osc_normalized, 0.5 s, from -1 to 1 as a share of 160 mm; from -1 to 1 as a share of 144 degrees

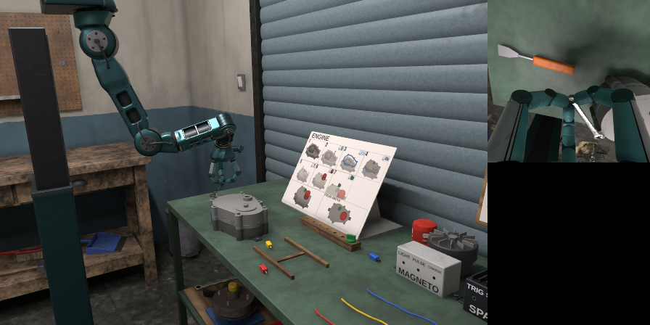R 454 -33 99, -3 1 -100, -25 -97 0, 9, tips 0 -9 135, 15 9 135, -10 6 138. Base. Camera -109 -1333 520, 44 87 -24, 89 -46 -5

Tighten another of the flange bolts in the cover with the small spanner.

[-0.025, 0.026, -0.004, 0.001, 0.001, 0.019, 1.00, 0.000, 0.000, 0.000, 0.006, 0.000, 0.006, 0.006, 0.000, -0.006, 0.000, 0.000, 0.000]
